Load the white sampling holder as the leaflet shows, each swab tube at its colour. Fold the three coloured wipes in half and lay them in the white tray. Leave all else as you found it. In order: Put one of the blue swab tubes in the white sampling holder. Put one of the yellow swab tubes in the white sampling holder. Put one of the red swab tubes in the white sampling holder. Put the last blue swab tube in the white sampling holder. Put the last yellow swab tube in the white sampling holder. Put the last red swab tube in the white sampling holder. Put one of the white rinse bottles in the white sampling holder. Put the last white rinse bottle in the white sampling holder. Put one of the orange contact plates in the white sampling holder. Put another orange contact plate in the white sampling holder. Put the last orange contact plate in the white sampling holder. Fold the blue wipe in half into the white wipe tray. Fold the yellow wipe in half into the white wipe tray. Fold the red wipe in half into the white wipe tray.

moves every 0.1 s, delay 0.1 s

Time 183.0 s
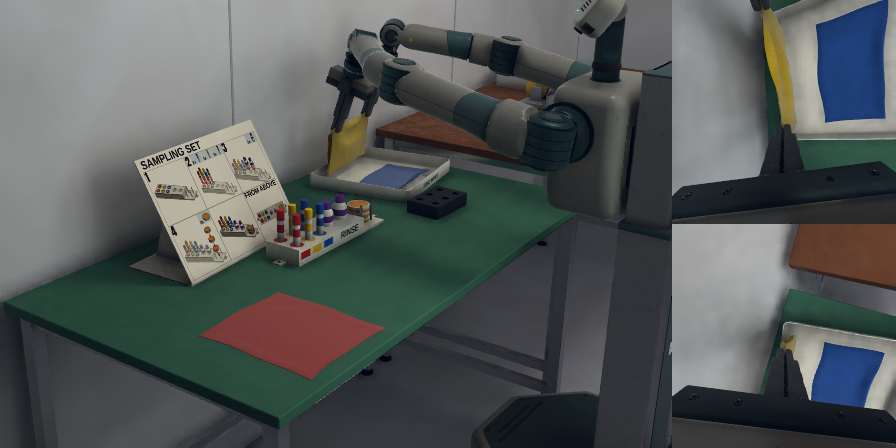C521 R523684952472595514584531456003e623631917 L500684907473595515584531456002e540627813

hold
R501498498
hold
hold
R503502498501500501500 L502502497501500502500
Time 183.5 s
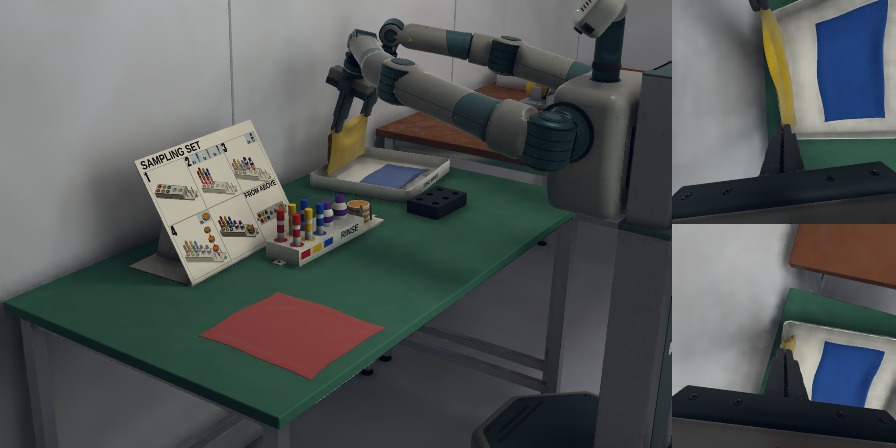C521 R523684952473595514584531456003e623631917 L500684906473595515584531456002e539626813

R505507497501500503500 L504506496501500503500
R507512495502500505500 L506511494502500504500
R509514494502500506500 L508514494503500505500
R510514493502500506500 L510515493503500505500e487504487
R510514493502500506500 L510515493503500505500e489504488
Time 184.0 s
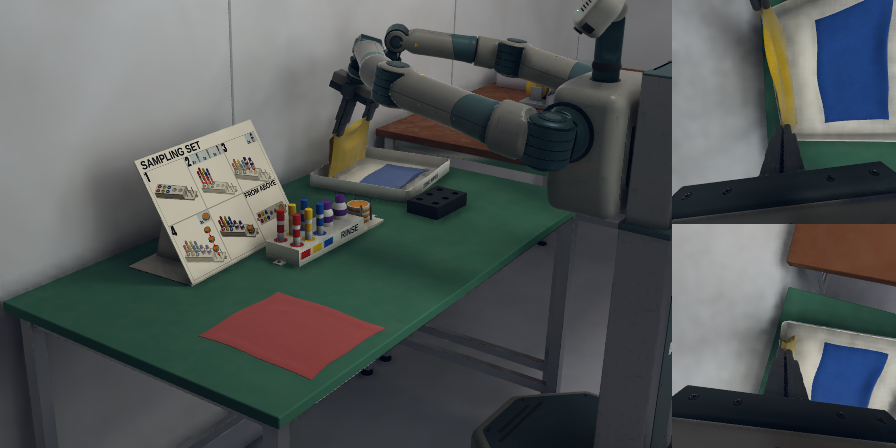C521 R525688951469593517583536457003e629634922 L502687905469594517583535456002e535628809

R511513493502500505500 L511514493503500505500
R512512493503500505500 L512513492503500504500
R513511492502499504500 L513512492502500504500
R514511491502499504500 L514511491502500503500
R514510491501500504500 L515510491502500503500
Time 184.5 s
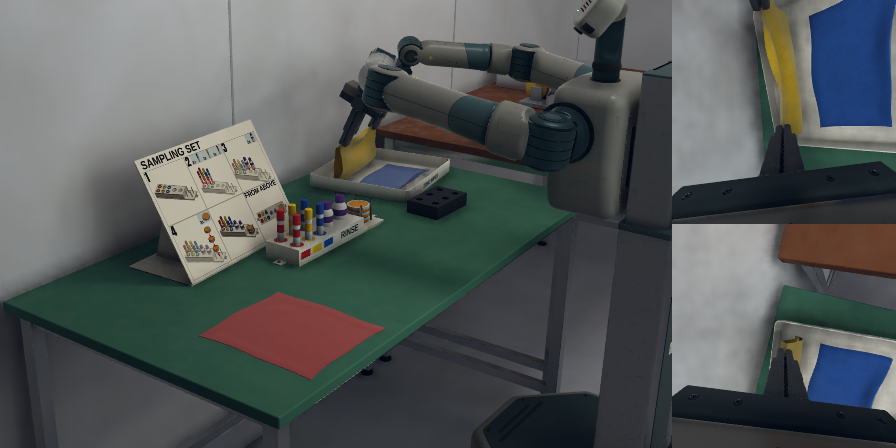C521 R529694949462590520580543458003e640639928 L506693903462590521580543458002e530628803

R515509491501500504500 L515509491502500503500
R515509491501500503500 L515509491502500503500
R515509491502500503500 L515509491501500503500
R515510492502500503500 L515510491501500503500
R515510491e517504506 L515510491501500503500
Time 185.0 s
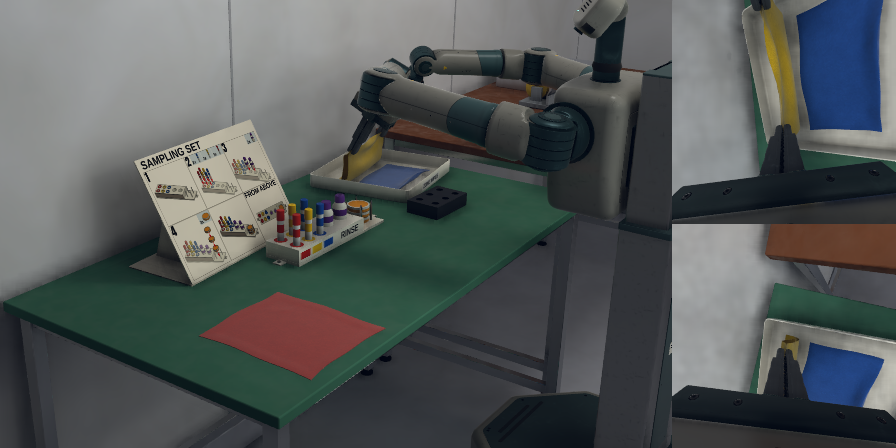C521 R535698946457588522578548459003e650642932 L513698900458588523578548459002e528630800

R515510492501500503500e515505505 L514510491501500503500
R514510491501500503500 L514510491502500503500
R514510491 L513510491502500503500
R514511491501500502500 L514512491501500503500
R514511492502500502500 L514511492501500503500
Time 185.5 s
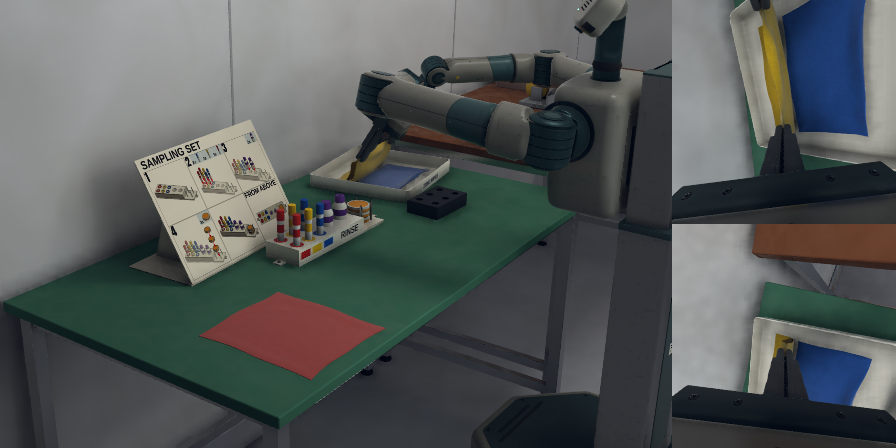C521 R541703942453585524575552460003e657644935 L519703897454585525575552460002e526631799

R514511492502499503500 L515511492
R515511492501500503500 L515511492501500502500
R515511492501500503500 L514511491501500502500
R514510491 L514511491501500502500
R514511491 L514511491501500502500
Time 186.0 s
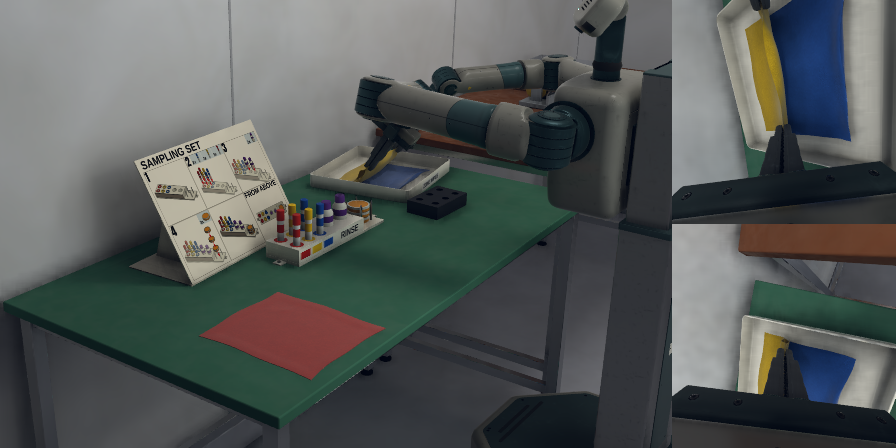C521 R548709939450583526573556462003e666648937 L525708893451583526573556461002e526634798

R514511491501500501500 L514511492e502504503
R515511492 L515511492e502505503
R515510492 L515511492
R514510491 L514510491
R512509492 L512509492
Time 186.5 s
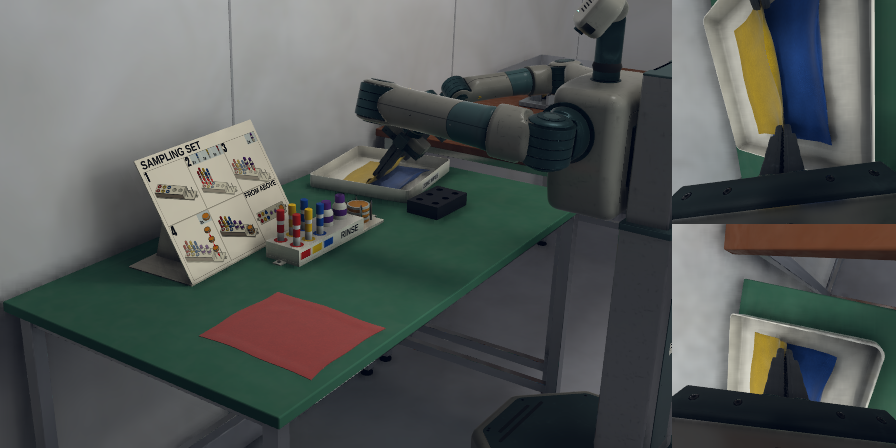C521 R553713936449582527572557462003e670651937 L530713890450582527572557461002e526636799

R510507494 L510507494
R506503496 L506504496
R503501497
hold
hold
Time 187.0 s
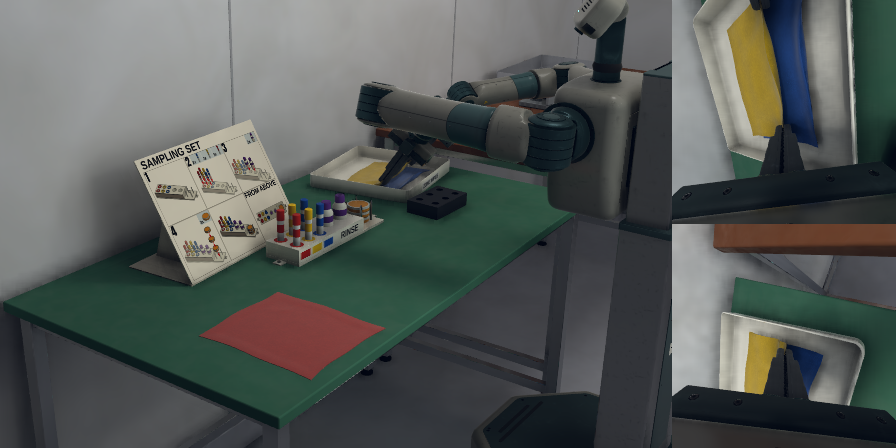C521 R557716934449582527573557462003e673653938 L534716888450582527573557461002e526637800

hold
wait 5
R500498499500500500516 L500499499501500500516
hold
hold
hold
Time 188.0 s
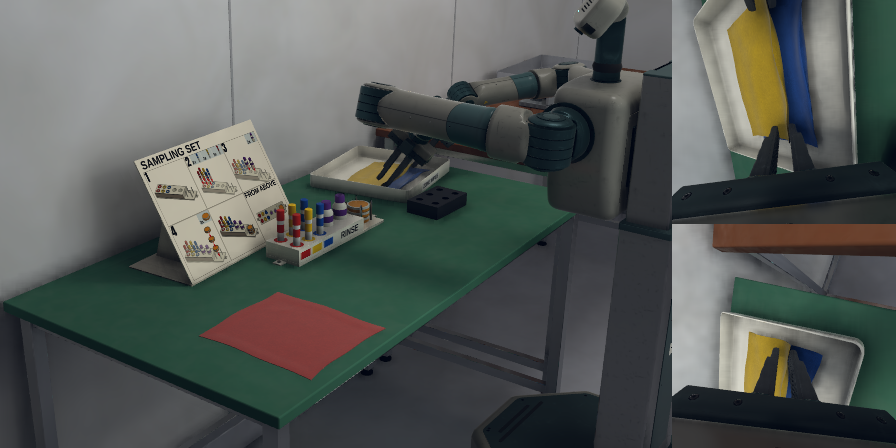C521 R557716934449582526573557462019e673653938 L534716888450582527573557462018e526638799

R502497498 L501496498
R504493497 L504492497
R507489496 L506488496
R508485495e503491501 L508486495
R509484495500500499500 L509485495499500499500
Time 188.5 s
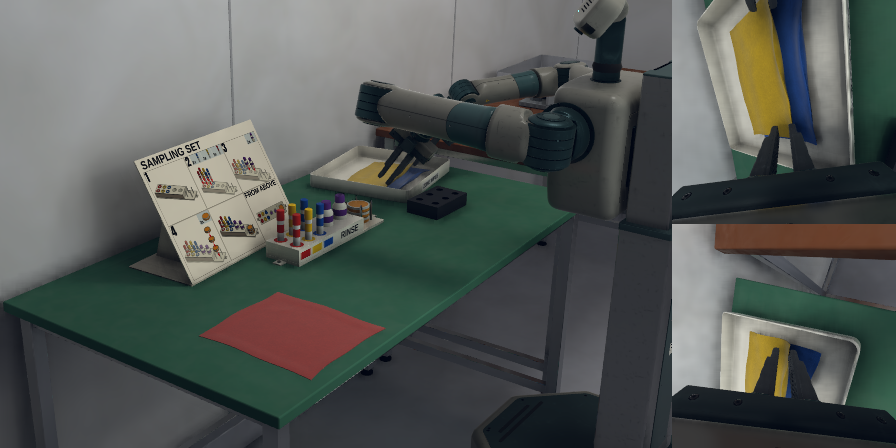C521 R558714934449582526573557462019e674652938 L535714888450582527573557462018e526637799

R508483495499500498500 L509484494499500498500
R508482495498500496505 L508481495498500496506
R507477495497500494500 L507477495497500494500
R507473495496500491505 L507473495495500491503
R507469495495500489500 L507470495494500489500
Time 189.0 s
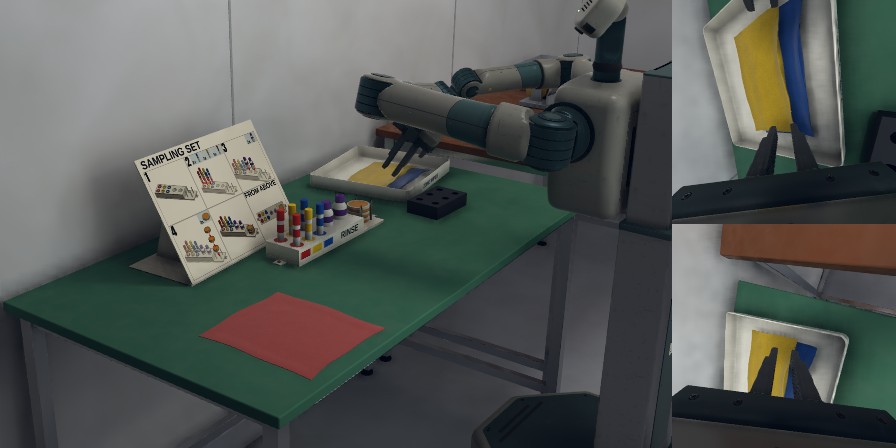C521 R561707932453585524575553461028e675647938 L538706886454585525575552460027e526632798

R507468495494500487504 L507468495494500488504e500482496
R508467495493500487500 L508467495494500487500
R507468495493500487500 L508468495494500488503
R507470495494500488500 L507471496494500489500
R505475495496500490503 L506476496495500491500
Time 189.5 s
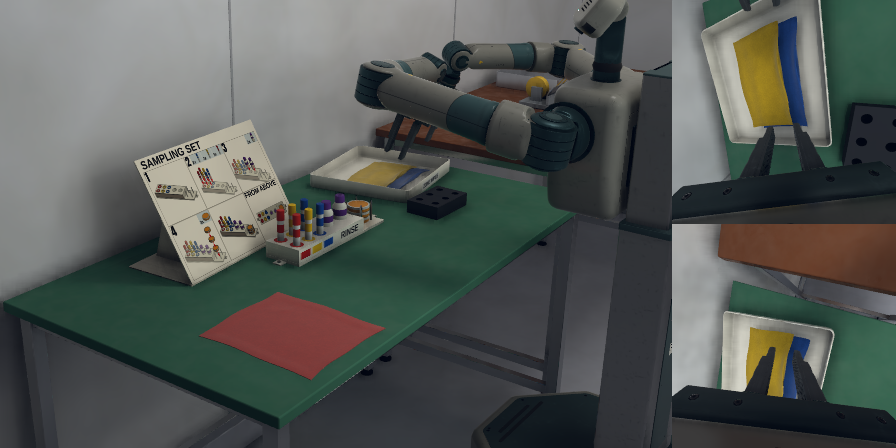C521 R564694931469594516583535456032e669637937 L541693885469594517583535456034e526625796

R504481496497500493500 L504482497496500493500
R503488498498500496500 L503488497498500495500
L501493498
R501497499500500499500
hold
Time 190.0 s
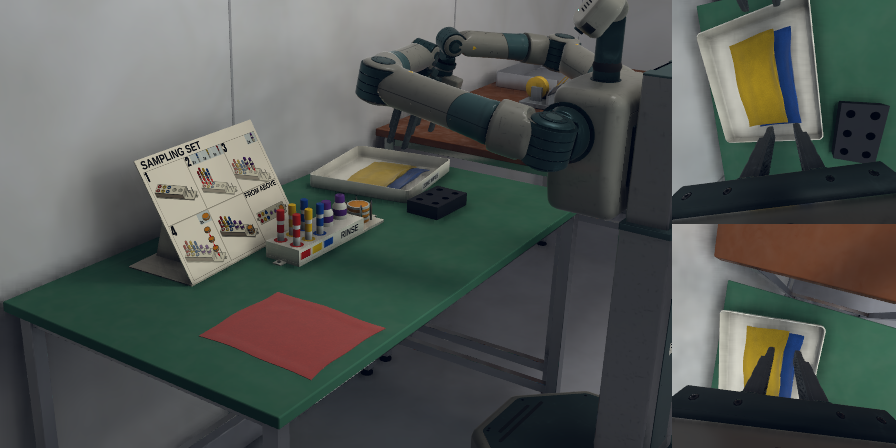C521 R566688930477597512585526455035e665633936 L543688884478597512585526455034e526622796

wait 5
R500499499
hold
hold
R502499492500500499500 L501499492
R503499484499500498503 L502499485499500499503
